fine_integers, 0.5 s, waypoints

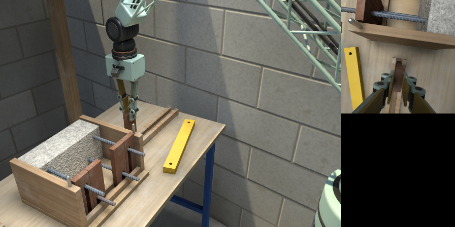R 875 6 174, 0 0 -100, 98 18 0, 17. Camera 44 744 814, 56 -66 -50, -77 -64 -1
87474,611,17397,-20145,-24078,-9,1729

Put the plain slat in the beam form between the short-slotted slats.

87566,597,18594,-20152,-24081,-19,128
